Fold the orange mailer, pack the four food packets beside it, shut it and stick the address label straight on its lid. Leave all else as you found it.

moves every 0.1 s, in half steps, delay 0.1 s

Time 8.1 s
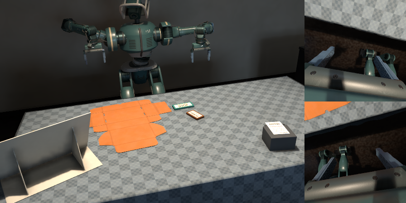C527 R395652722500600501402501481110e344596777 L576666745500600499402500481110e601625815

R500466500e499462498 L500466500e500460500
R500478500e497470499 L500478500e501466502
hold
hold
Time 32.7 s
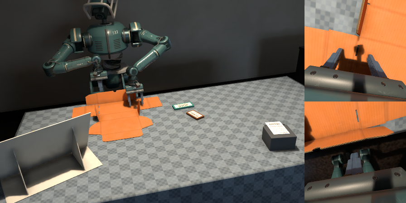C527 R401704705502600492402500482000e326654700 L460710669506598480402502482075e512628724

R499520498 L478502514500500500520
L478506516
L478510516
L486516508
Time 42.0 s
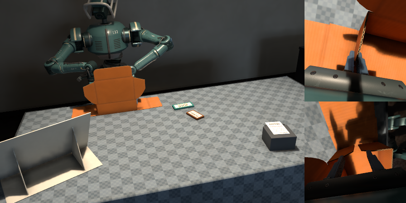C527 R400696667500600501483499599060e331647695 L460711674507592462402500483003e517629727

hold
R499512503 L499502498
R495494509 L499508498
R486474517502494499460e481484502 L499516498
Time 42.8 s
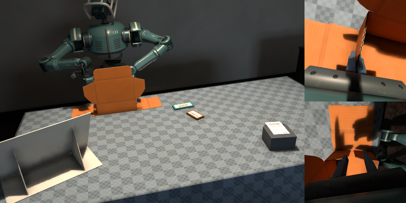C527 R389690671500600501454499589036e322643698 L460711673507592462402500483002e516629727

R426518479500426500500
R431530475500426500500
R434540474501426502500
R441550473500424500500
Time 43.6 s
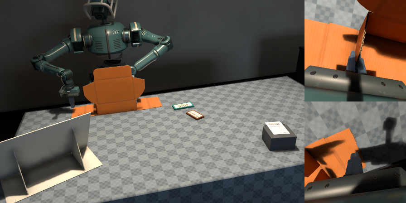C527 R361707661500600500400500496000e305643709 L460711673506592462402500483002e516629727

R471542482500456500500
R492532492
R503522497
R504516498
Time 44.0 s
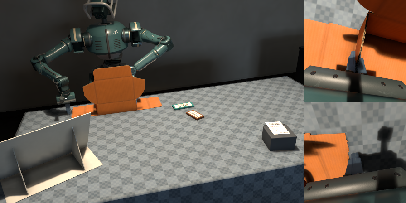C527 R355715658500600500405500470000e304644710 L460711673506592462402500483002e516629727

R504510498
hold
hold
R520504500
R536502502497500499500
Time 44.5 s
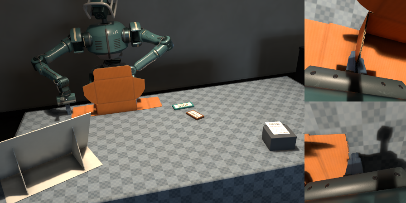C527 R356716658500600500405500470000e305645710 L460711673507592462402500483002e516629727

R531502502484500498500
R522500501471498493500
R520500502466498491500
R520498500465498489500
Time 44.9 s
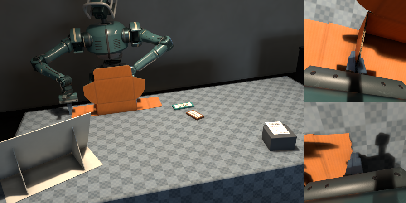C527 R358715658499599488404496471000e302645712 L460711673507592462402500483002e516629727

R520498500465496489500
R520498502467498488500
R521500504481510486500
R520502507495522483500
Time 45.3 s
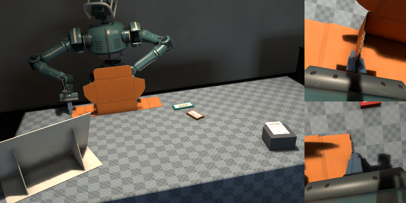C527 R358715658504593462404493473000e296645719 L460711674507592462402500483002e516629727

R520502507502528480500
R520502507503526477500
R522494506505510472500
R524484505507492466500
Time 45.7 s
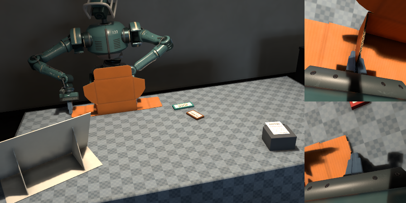C527 R358715658507591459400505495000e294645722 L460712674507592462402500482003e516629727

R525474502510484463500
R525472502513484464500
R526476500511482474500
R526484500507478482500
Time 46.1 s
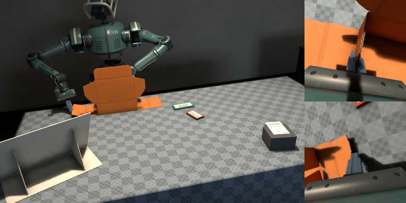C527 R360709659531590469405529487000e290641726 L460712674507592462402500482002e516629727

R528486499506476484500
R530492498506476484500
R545508494505480476500e513512484
R556524489505486470500
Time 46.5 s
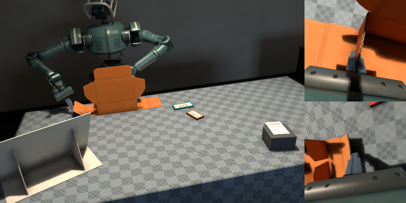C527 R365707658546586479412540473000e291642724 L460712674507592462402500482002e516629727

R560530488504490474500
R564532492504492483513
R551510491
R517466488499500498524
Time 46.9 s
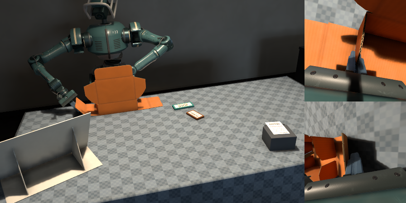C527 R377712656561578485422554469007e297648719 L460712674507592462402500482003e517629727

R504444490
R501440493502500499520
R508440494
R521442498500500500520
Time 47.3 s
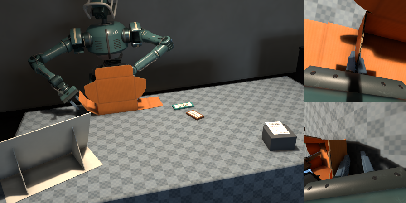C527 R377701655561578485422555469035e296645719 L460712674506592462402499482003e517629728

R538446501
R549456503500500500519e514484477
R558472504e522492471
R562492508502500499514
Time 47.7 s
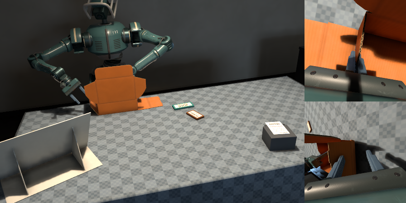C527 R386689655560578484422554469068e299641714 L460712674507592462402500482003e517629727

R561514520
R559530531500500500497
R552540526497500503500
R549542512494502507485
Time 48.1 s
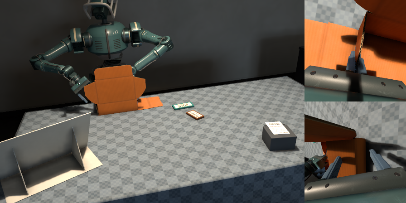C527 R399692661560578484422554469078e304645710 L460712674507592462402500482003e516629727

R541534504493504514500
R533522501494508522485
R517514495490512528500
R505512491487512531500
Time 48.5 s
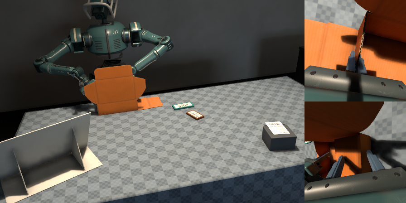C527 R407697662549584477414542470060e312646704 L460712674507592462402500482003e516629727

R501510491489512526500
R501510493492510521500
R502510495493508520500e531494480
R502512495493508520500e533494480
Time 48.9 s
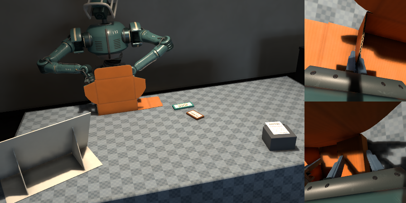C527 R408699661531589467406523474060e319646700 L460712674507592462402500482003e516629727

R501522493490512524500e542504480
R501532491488514527494e550508479
R501538493488512523500
R498538496490506513489
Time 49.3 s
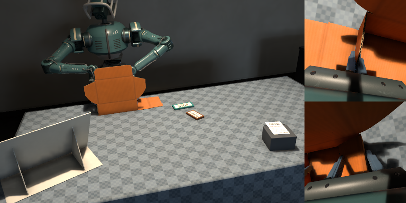C527 R408703660512589457402504482054e328647696 L460712674507592462402500482003e516630727

R496536500493502505500
R496532502497500499490
R491522499499500498487
R492514501500498500490
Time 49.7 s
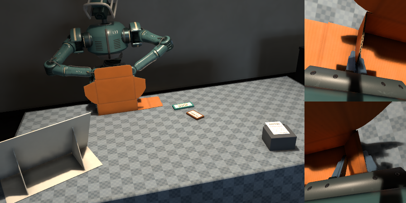C527 R406708660508587452401500484035e327649697 L460712674507592462402500482003e516630727

R489510500500500500490
R487506499502500499490
R484502498502500499484
R483498496
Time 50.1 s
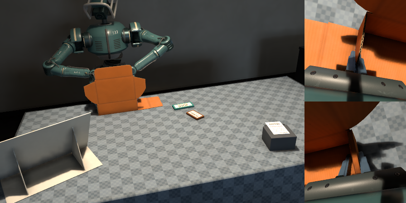C527 R403709660508587452401500483017e325649698 L460712674507592462402500482003e516630727

R488498497
R491496495
hold
hold
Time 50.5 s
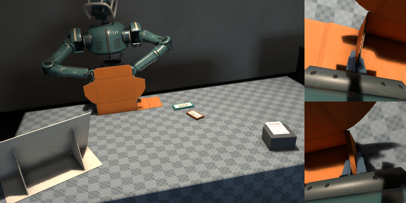C527 R401709660508587452401500483009e324649699 L460712673506592462402500482002e516630727

R498502494
R500504496
hold
hold
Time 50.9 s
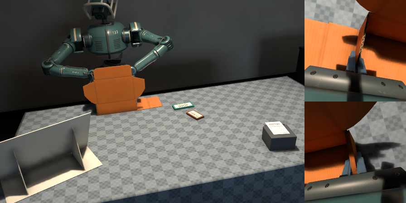C527 R401709660508587452401500483009e324649699 L460712673507592462402500483002e516630727

R501514493
R503528492 L501520502497500499513
R503536492 L501512502
R501536493 L502500504
R501540493 L500470511
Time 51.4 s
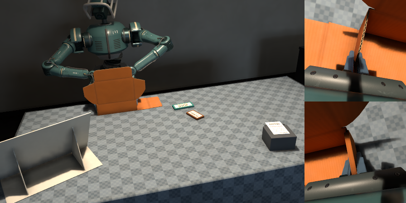C527 R401711659508587452401500483009e324650699 L460712674507592462402500483015e516629727

R503542492 L499440513498502501500
R503542492 L499418518507504501500
L504412520513504501500
L533430521518506501500
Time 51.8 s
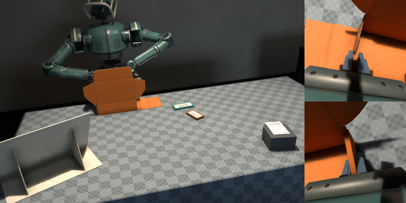C527 R401712659508588452401500484010e325651699 L459700678506593463401500484015e519623730

L566456518520506500500
L588486513520506502500
L596510507520506502500e546496557
L595536503518506501500
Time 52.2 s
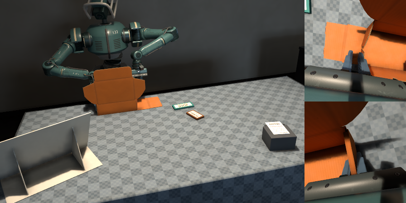C527 R401712659508588453401500484010e325651699 L474689683503597477401500489015e530617743

L589552499518506501500
L584564499520506500500
L581566496520506500500
R502538490 L581566496518506501500
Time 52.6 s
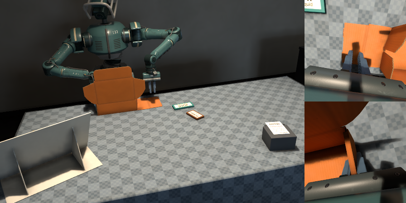C527 R401712659508588453401500484010e325650699 L493700684501600490400500494015e534622747

L575564498518506501485
L544550496
L513534495
L499524494
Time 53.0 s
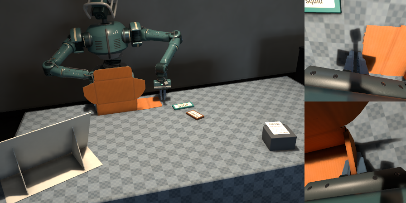C527 R401712659508588453401500484010e325650699 L506711684499600500400499497000e534627747

L498518494
L498512496
hold
hold
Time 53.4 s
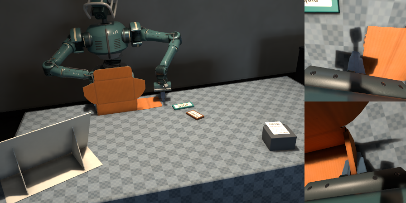C527 R401712659508588453401500484009e325650699 L505714684500600499400500497000e533628746

L482504493
L465504489500500500500
L472502490486500497500e499492498
L483500492471500497500
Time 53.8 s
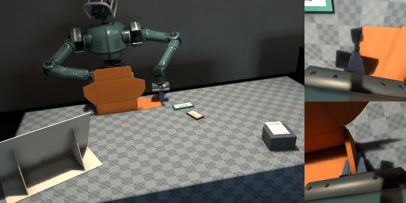C527 R401712659508588453401500483009e325650699 L503714683503600496400502496000e533627746

L483500492464502498500
L483500492464502498500
L483498492462504499500
L483498492466502501500
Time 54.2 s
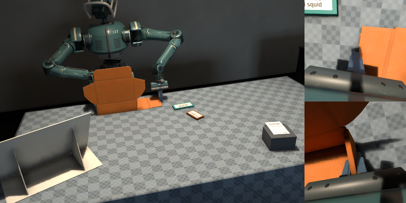C527 R401712659508588453401500484010e325650699 L503713683509595469400507495000e537627754

L482500494478490509500
L481502495489476515500
L481502497497472519500
L481502497498474520500
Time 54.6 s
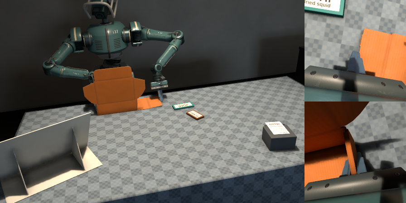C527 R401712659507588453401500484010e325650699 L503713683509591460402501478000e539629758

L481494495497490528500
L478484494498508536500
L477476492499514539500
L477474492501516539500
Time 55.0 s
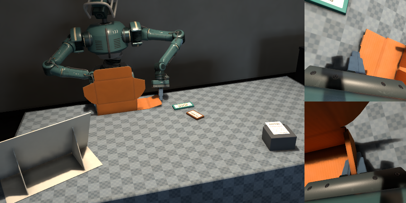C527 R401712659508588453401500483009e325650699 L501710683490591459405479477000e541628764

L476478490503520527500
L478486490502522519500
L478490490500522515500
L475496487500522515500
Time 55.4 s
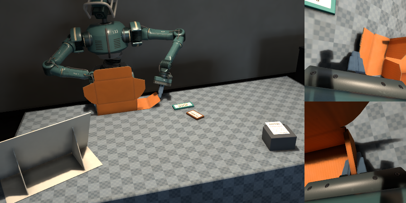C527 R401712659508588453401500483009e325650699 L499705682470588463407465491000e542627766

L463510479499520522500
L453524470497514529500
L447532468496510526500e486546471
L444532470496508517513e484560477
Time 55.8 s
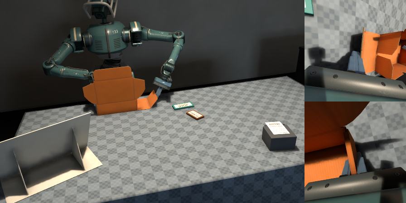C527 R401712659507588453401500484010e325650699 L490707678451580465414448502000e540633762

L462508473e488542488
L490468482501500502527e498500496
L501448487
L502444488501498502523
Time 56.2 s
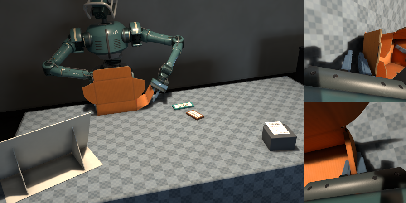C527 R401712659508588454401500484009e324650699 L486703674448578465416446504027e539636760

L493444490
L482444488500500500520
L466448486
L452458484500500500518
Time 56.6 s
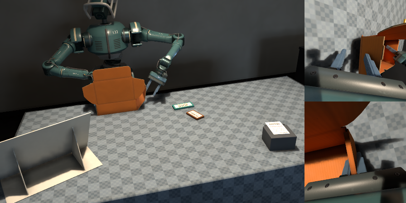C527 R401712659508588454401500484009e324650699 L482690673448578465416446504055e539632760

L443474483
L437492485501500502514
L436516499
L437532511e487500475
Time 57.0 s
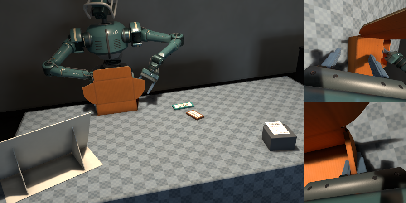C527 R401712659507588454401500484010e325650699 L468687671448578464416445504078e537632753

L442542507500500496496e482504468
L448542496499498492485e478508464
L459538491500496485500
L472528490501494476494
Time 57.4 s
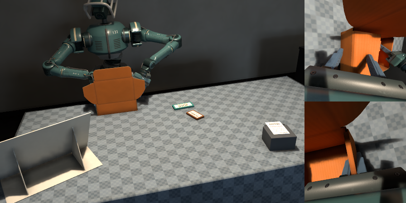C527 R401712659507588454401500484010e325650699 L457694672454580463413451502063e532632746

L485518489500490470500
L495512489499488468500
L500510489496488471500
L502512490499490477500
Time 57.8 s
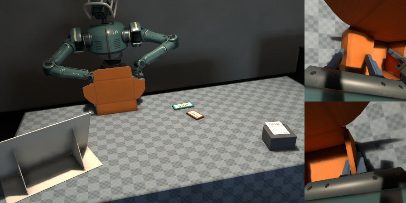C527 R401712659507588454401500484010e325650699 L455696670476588459404472495060e526630737

L501512491500492480500
L501514491500492478500
L502524490498488475500
L502534490496486471494
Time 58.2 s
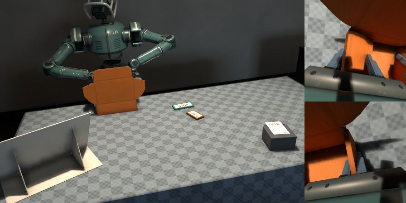C527 R401712659507588454401500484010e325650699 L455698670491590457402485490060e522629733

L501540491496490476500
L502540495496494484488
L504538498495498493500e488512492
L503534501496500502485
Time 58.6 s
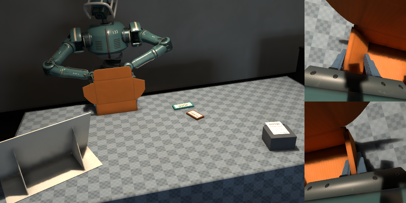C527 R401712659507588454401500484010e325650699 L456705669509588453401501483047e515632726

L507522501
L507516501501502502480
L509510501
L512508502502500499481
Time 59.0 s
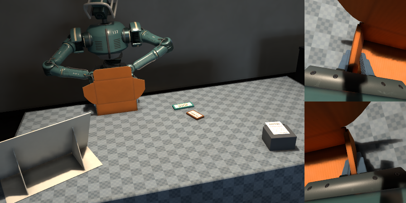C527 R401712659507588454401500484010e325650699 L459707669508587451401500483026e517632728

L516506502
L519506503
L518506501
L513508501
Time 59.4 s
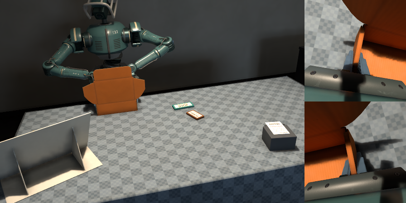C527 R401712659507588454401500484010e325650699 L461706670507587451401498484011e519632730

hold
hold
L509510501
L506512499504498498500
hold
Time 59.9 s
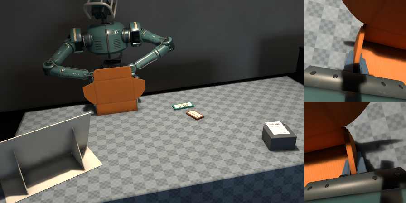C527 R401712659507588454401500484010e325650699 L461706670507587451401499483010e519632730

hold
L508516499
L509520501
L511522500
hold
L511514500
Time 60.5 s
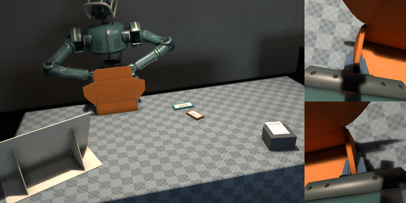C527 R401712659507588454401500484009e325650699 L461706670507587451401499484010e519632730

L511508500
L511506500
L511504500
L508506499
L506510498
hold
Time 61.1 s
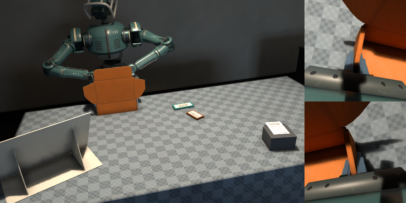C527 R402712659507588454401500484009e325650699 L461706670508587451401499483010e519632730

hold
L505524496
L502536495
L501542493
L501538493
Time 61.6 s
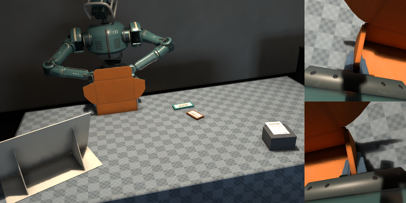C527 R402712659507588454401500484009e325650699 L461709670509587451401500483010e518634729

L501538493
L503542492
hold
L502540490
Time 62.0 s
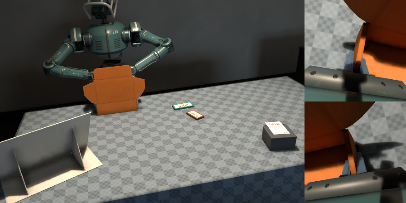C527 R402712659508588454401500484010e325650699 L461710670509587452401500483010e517634729

hold
hold
hold
R504538494497500499526 L502538490498500501526
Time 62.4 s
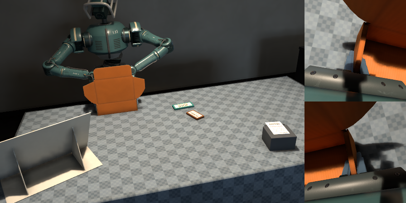C527 R402712659508588454401500484009e325650699 L461710670509588453401500483009e517634729

hold
hold
R501536493496500500500
hold
